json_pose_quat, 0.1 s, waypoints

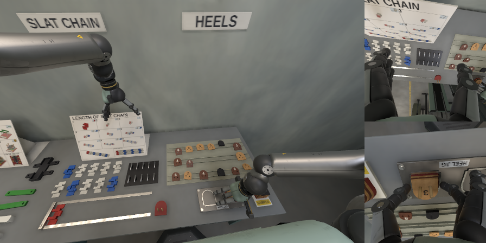R 281 -296 838, 8 1 -100, 3 100 2, 58, tips 0 -39 145, 23 88 140, 0 37 146, -23 88 140. L 640 221 1147, 0 0 -100, 0 -100 0, 126, tips 0 76 145, 23 -74 147, 0 -74 147, -23 -74 147. Base. Camera 137 -13 1543, 71 -10 -69, -14 -99 0
{"right": {"position": [0.281, -0.296, 0.838], "rotation": [0.040, 0.014, 0.999, 0.008], "gripper": 0.058, "thumb": [0.000, -0.039, 0.145], "index": [0.023, 0.088, 0.140], "middle": [0.000, 0.037, 0.146], "ring": [-0.023, 0.088, 0.140]}, "left": {"position": [0.640, 0.221, 1.147], "rotation": [0.001, -1.000, 0.000, 0.001], "gripper": 0.126, "thumb": [0.000, 0.076, 0.145], "index": [0.023, -0.074, 0.147], "middle": [0.000, -0.074, 0.147], "ring": [-0.023, -0.074, 0.147]}, "base": [0.000, 0.000, 0.000]}

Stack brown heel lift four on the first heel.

{"right": {"position": [0.288, -0.293, 0.850], "rotation": [0.036, 0.013, 0.999, 0.008], "gripper": 0.060, "thumb": [0.000, -0.040, 0.145], "index": [0.023, 0.102, 0.130], "middle": [0.000, 0.038, 0.146], "ring": [-0.023, 0.102, 0.130]}, "left": {"rotation": [0.000, -1.000, 0.000, 0.000]}, "base": [0.001, 0.000, 0.000]}
